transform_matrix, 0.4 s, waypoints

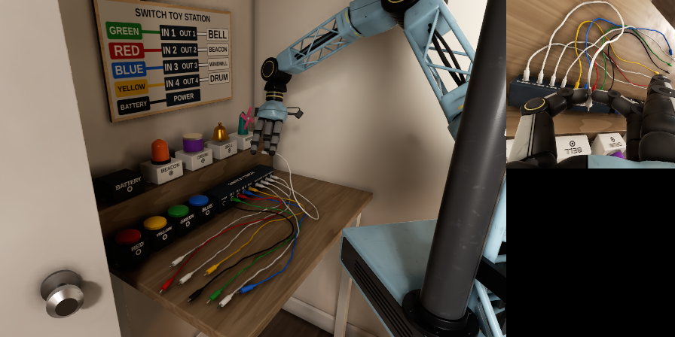R 703 257 181, -29 14 -95, -85 41 32, 3, tips 0 -16 159, 30 110 169, 0 11 161, -30 106 170. Base. Camera -346 504 528, 92 -17 -35, -18 -98 0
matrix: -0.430 -0.854 -0.291 0.703 -0.903 0.408 0.137 0.257 0.002 0.322 -0.947 0.181; gripper: 0.003; thumb: 0.000 -0.016 0.159; index: 0.030 0.110 0.169; middle: 0.000 0.011 0.161; ring: -0.030 0.106 0.170
base: 0.000 0.000 0.000

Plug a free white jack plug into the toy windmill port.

matrix: -0.645 -0.711 -0.280 0.804 -0.764 0.598 0.242 0.239 -0.005 0.370 -0.929 0.180; gripper: 0.000; thumb: 0.000 0.003 0.146; index: 0.030 0.113 0.166; middle: 0.000 -0.017 0.141; ring: -0.030 0.104 0.171
